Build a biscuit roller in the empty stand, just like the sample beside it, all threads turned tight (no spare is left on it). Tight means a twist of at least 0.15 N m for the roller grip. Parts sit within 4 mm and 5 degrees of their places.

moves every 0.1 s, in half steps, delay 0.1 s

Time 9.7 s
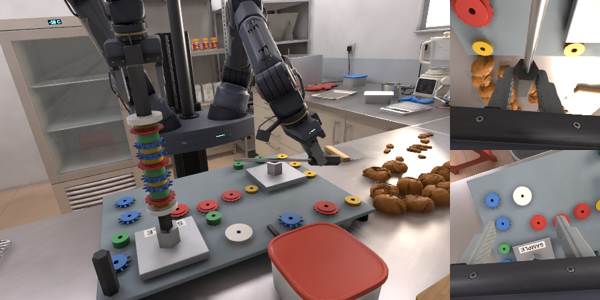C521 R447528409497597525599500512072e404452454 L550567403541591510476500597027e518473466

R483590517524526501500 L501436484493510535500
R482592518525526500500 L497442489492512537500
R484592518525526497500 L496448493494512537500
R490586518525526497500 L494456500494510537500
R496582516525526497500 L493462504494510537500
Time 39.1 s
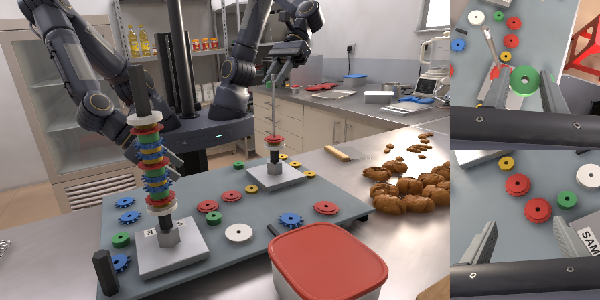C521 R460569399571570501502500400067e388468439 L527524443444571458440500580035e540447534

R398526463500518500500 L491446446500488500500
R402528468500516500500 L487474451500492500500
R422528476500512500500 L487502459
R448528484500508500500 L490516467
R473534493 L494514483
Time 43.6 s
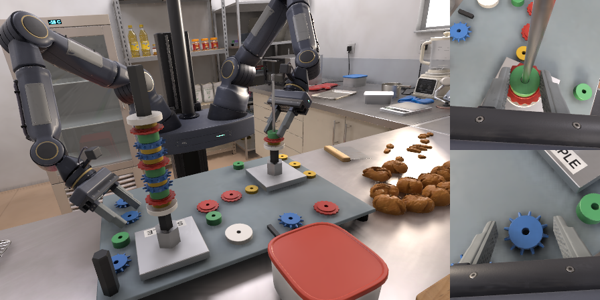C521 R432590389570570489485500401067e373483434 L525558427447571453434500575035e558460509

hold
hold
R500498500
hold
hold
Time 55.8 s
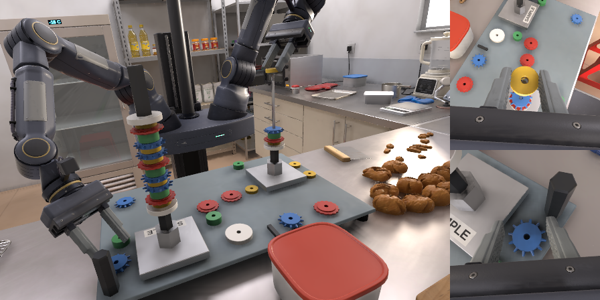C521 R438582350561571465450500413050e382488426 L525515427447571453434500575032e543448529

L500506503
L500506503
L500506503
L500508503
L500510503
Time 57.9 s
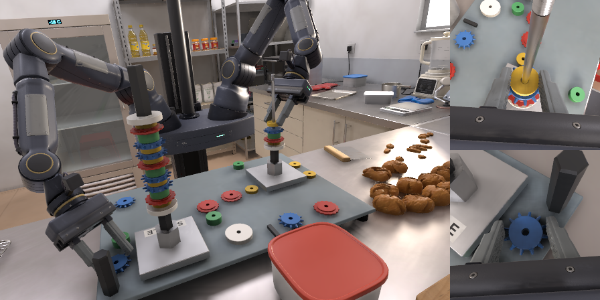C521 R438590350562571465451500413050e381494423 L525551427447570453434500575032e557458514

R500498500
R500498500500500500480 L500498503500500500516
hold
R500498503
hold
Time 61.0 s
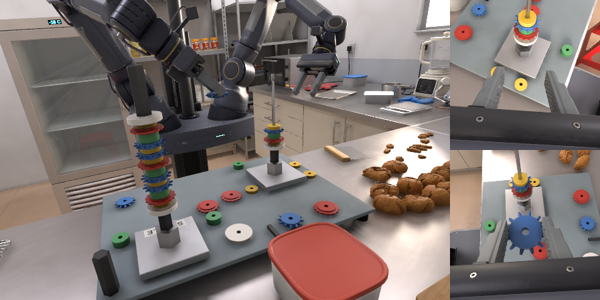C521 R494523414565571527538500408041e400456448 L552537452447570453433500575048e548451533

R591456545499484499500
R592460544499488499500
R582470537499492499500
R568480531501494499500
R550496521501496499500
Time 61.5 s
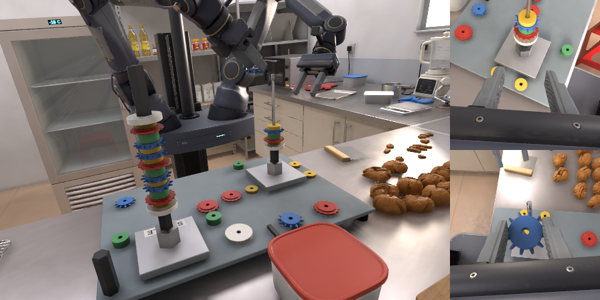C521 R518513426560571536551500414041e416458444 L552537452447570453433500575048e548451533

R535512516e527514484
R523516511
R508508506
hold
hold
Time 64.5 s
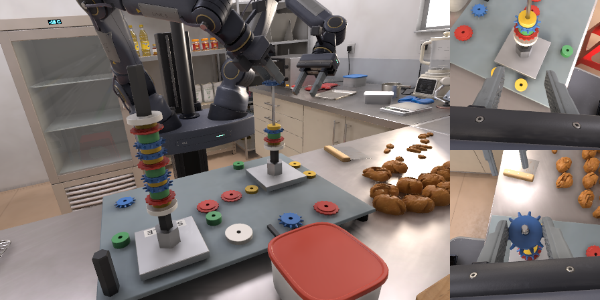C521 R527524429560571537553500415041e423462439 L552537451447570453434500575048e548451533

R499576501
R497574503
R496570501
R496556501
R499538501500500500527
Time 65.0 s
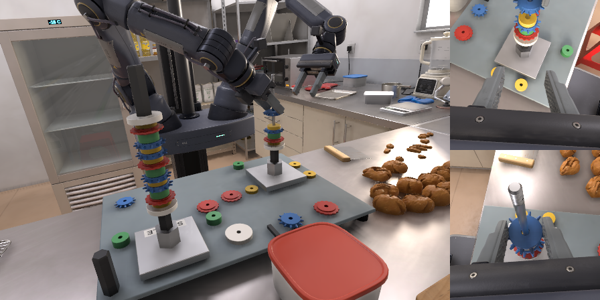C521 R527545429560571537553500415041e426470431 L552537451447570453434500575048e548451533

R499518501
hold
hold
hold
hold
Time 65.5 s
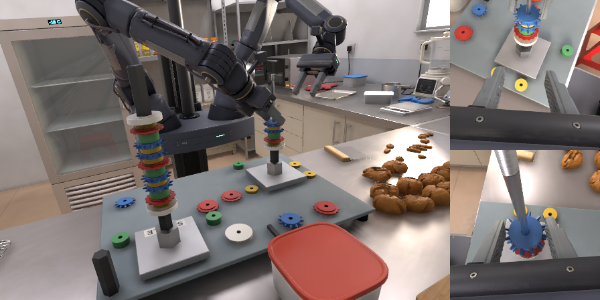C521 R527549429560571537553500415055e426471430 L552537451447570453434500575048e548451533

hold
hold
R494498500 L494500503
R483496492e484504493 L482508501500502500500
R467496482 L463516500500504500500
R448496467500502500500 L438530500500508500500
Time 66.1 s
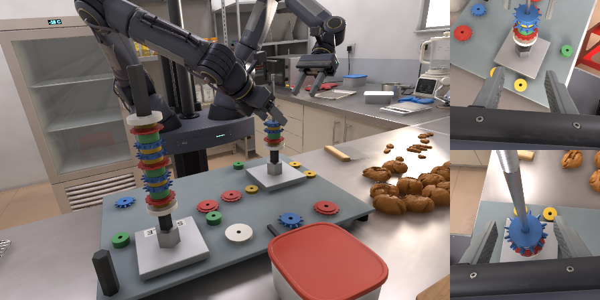C521 R525549428560571537552500415068e423472430 L550538452447570453434500575048e548451533

R434502459500504500500 L419540501500510500500
R431522453500512500500 L409548503500514500500
R432546449500520500500 L407554503501518499500
R436562451500522500500 L409556503500520500500
R438570455500522500500 L408558504500522500500e541530456
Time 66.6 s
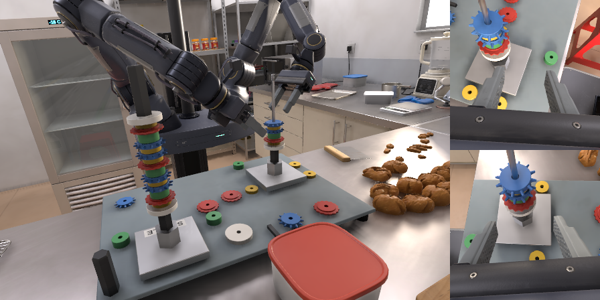C521 R509555416564571531543500410068e411473428 L528551451441571461444500583048e553453527

R442572462500522500500 L411558504500524500500
R445576465499522501500 L412560503500526500500
R458578472499518501500 L417564499500528500500
R473572482500512500500 L426568497499528499500
R484560493500508500500 L443570494499524499500
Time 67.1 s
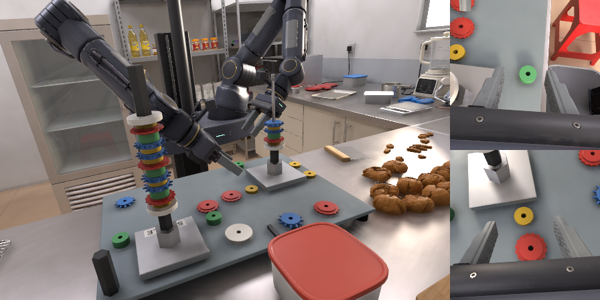C521 R497573407568571519527500404068e404480424 L507566452434571474462499593048e561462513

R493542499 L462564493500518500500
R499522501 L480554497500510500500
L492542500
L500522503
L500506503
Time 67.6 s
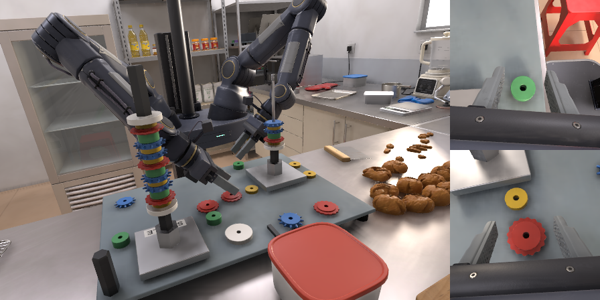C521 R495583406569571517524500403068e403487420 L498582450431571483476500597048e568477495

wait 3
R500498503
L501498501
R501498501
hold
R500500503
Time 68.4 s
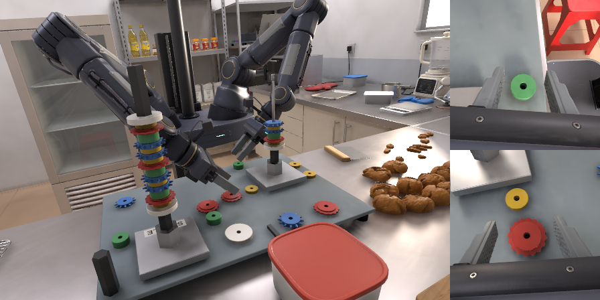C521 R495583406568571517524500403068e403487420 L499582450431571483476500597048e568477496

hold
L499502501
L500510503
L500520503
L501528501
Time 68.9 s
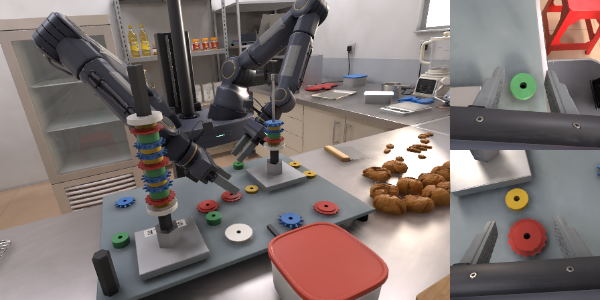C521 R495583406568571517524500403068e403487420 L499584450431571483476500597048e568478495

L500528500
L499522501
L499516501
L500508503
hold
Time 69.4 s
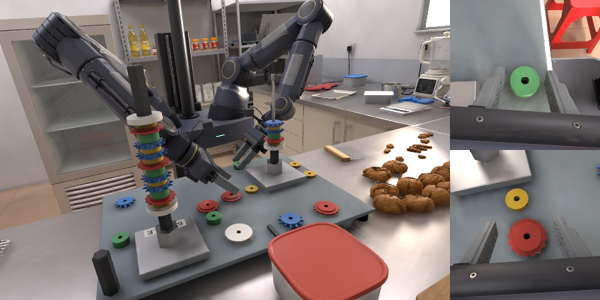C521 R495583406568571517524500403068e403487420 L499590450431571483476500597048e571484492

hold
L499498501500500500477
hold
hold
hold
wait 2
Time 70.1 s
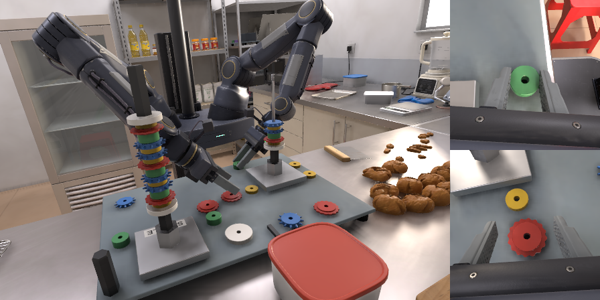C521 R495583406568571517524500403068e403487420 L499590450431571483475500597032e571484492

L499496501
L499480501500500500492
L500458503
L500430506
L501408507500498500500
L506396506500492500500
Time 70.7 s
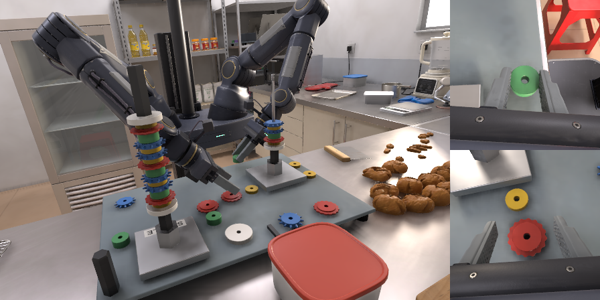C521 R495583406568571517524500403068e403487420 L499582450432571483475500597032e567476496

L510392501500488500500
L513390493499484501500
L513392487499480501500
L516390482500478500500
L516392479501478501500
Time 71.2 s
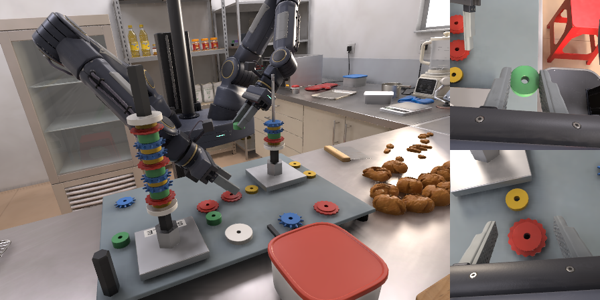C521 R495583406568571517524500403068e403487420 L502554449434571474464500593032e553455517

L517394477500476503500
L520394475499476501500
L527394470500476500500
L534404466500478500500
L547418456500480500500
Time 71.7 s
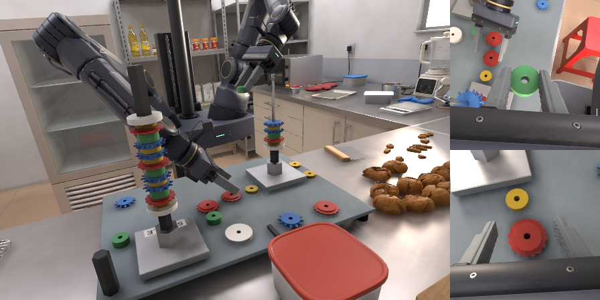C521 R495583406569571517524500403068e403487420 L507526443441571461445500583032e540447535

L557438452500484500500
L557466452499488501500
L552488459497492500500
L540508469499496499500
L530516479
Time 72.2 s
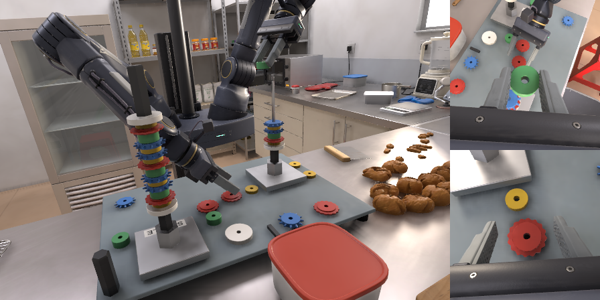C521 R495583406568571517524500403068e403487420 L522512430447571453434500575032e542448531

L516514490
hold
L499500501
L499498501
hold
L499500501
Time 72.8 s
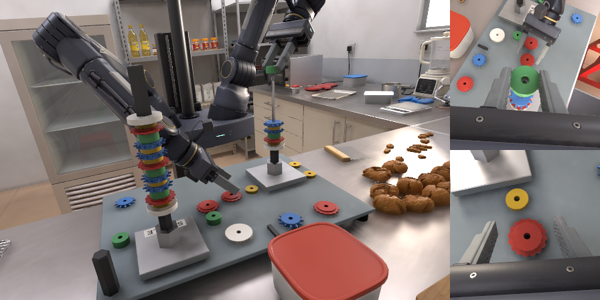C521 R495583406568571517524500403068e403487420 L525515427447571453434500575032e543449529

L497500500
L497502500
L499504501
L499508504
L499508504
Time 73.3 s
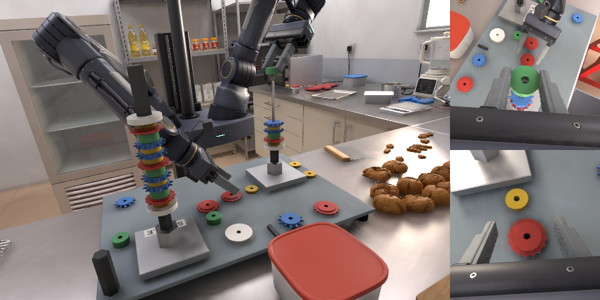C521 R495583406568571517524500403068e403487420 L525516427447571453434500575032e544449528

L499508501
L499508501
L499506501
hold
hold
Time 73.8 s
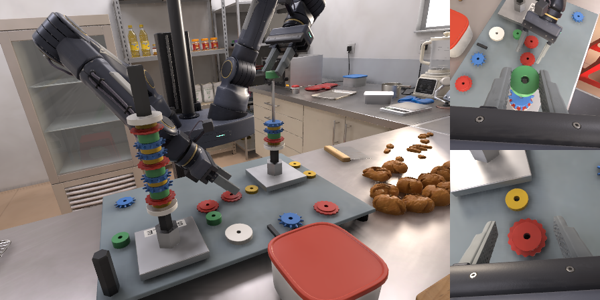C521 R495583406568571517524500403068e403487420 L525518427447571453434500575032e544449528

hold
R499506501 L500518503e514506494
R500514500 L500540503e518510487
R500520500 L500566503
R499522501 L499580501
R499522501 L500586503
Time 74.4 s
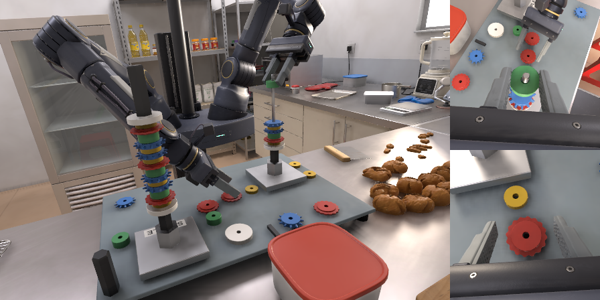C521 R495586406568571517524500403068e403490418 L525528427447571453434500575032e549452524

R500520503 L500586503
R499514501 L499570504
R499508501 L500550503
Re496512496 L497526503
hold
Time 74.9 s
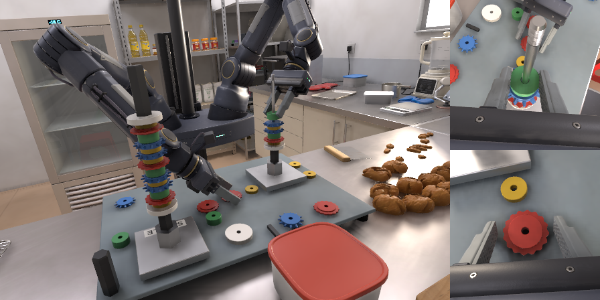C521 R495591406568571517524500403068e404493417 L525546427447571453434500575032e554456517

L499498501
R500498503500500500477 L500498503500500500516
hold
hold
hold
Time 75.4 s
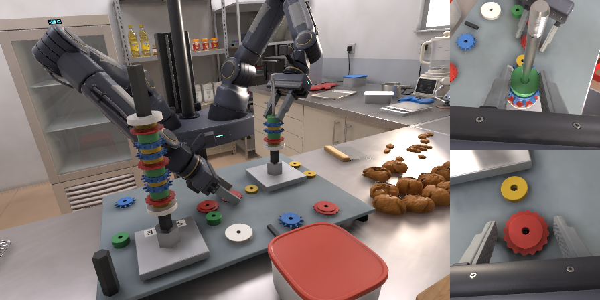C521 R495591406568571517524500403068e403494417 L525547427447571453434500575032e555457517

hold
hold
R500496500 L503498503
R499480501 L514496514
R500456503 L528494528
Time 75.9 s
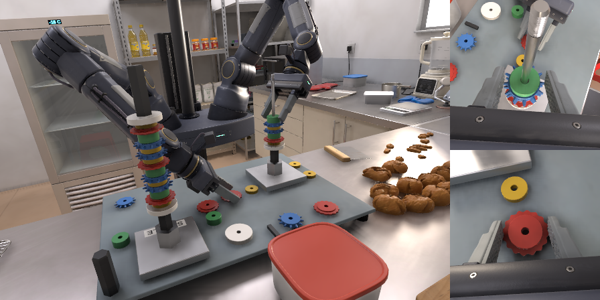C521 R495590406568571517524500403054e403493417 L525547428447571453434500575048e555456517

R503428508499496499500 L544498544
R508408514499492499500 L554510554500502500500
R513398521500488500500 L550540549500508500500
R517394525500486500500 L544572541500514500500
R521394527500488500500 L538594530500518500500e564558470
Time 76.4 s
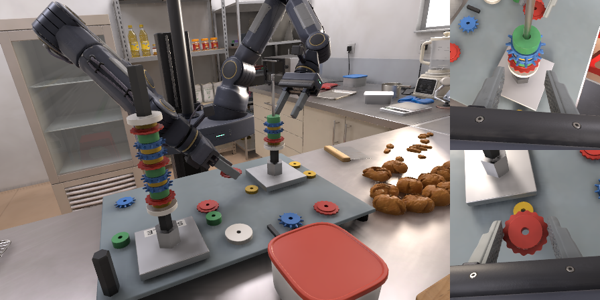C521 R497569409567571521530499405054e404476427 L537552439446571455436500577048e559459521

R523394528501488499500 L531602523500520500500e569568465
R524394527501490499500 L518598518500520500500
R527394527500492500500 L508594517500520500500
R530394527500492500500 L501578513501512499500
R531394525500494500500 L500552506
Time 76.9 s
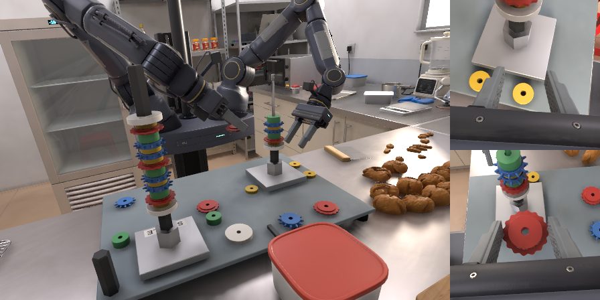C521 R503544415566571526538500407054e406465436 L543576444438570464450500586048e572473513

R534396525500494500500e513476527 L499524501
R537402528500492500500 L499506501500500500500
R544412530501490499500
R551428531501488499500
R557458534500486500500
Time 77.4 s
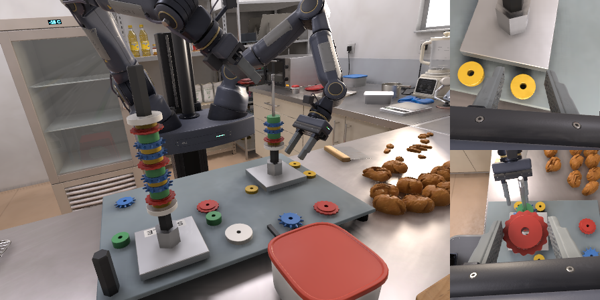C521 R514516423563571532545500411054e413458443 L543583444438570466452500587048e575478511

R558488532500486500500
R548510525500490497500
R535518518500496497500
R516512510
R501504504
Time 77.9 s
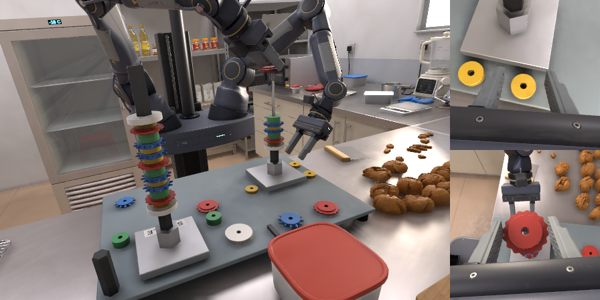C521 R527515429560571537553500415054e421461440 L543583444438571466451500587048e575478511

hold
hold
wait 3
R496498501 L496500501
hold
hold
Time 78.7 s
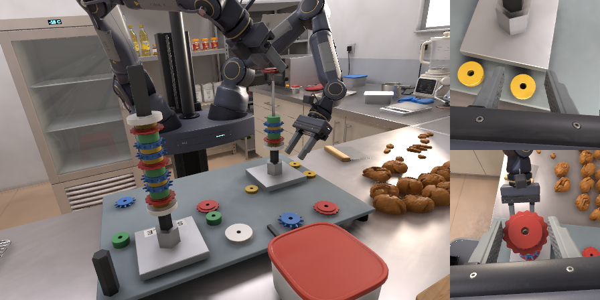C521 R527515429560571537553500415054e422461440 L543583444438570466451500587048e575478511

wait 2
R500500503
R500502503
R499504504
R497506503
R496508501
R497508500
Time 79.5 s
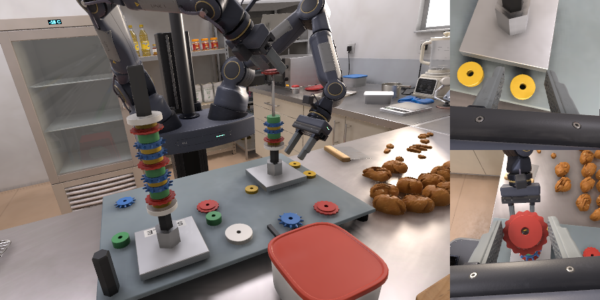C521 R528517430560571537553500415054e422461440 L543583444438570466451500587048e575478511

R497508500
R499506501
hold
hold
R496500501
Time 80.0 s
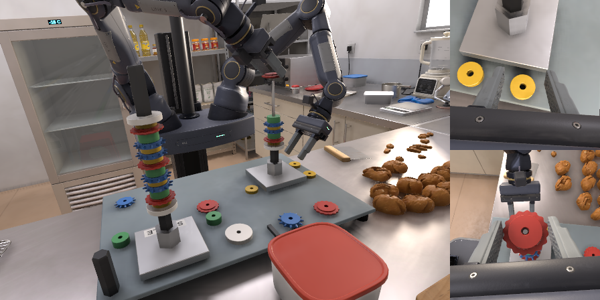C521 R528518429560571537553500415054e422461440 L543583444438570466451500587048e575478511

hold
R497506500 L499502501
R499522501 L499508501
R499544501 L499516501
R497564503 L497522500
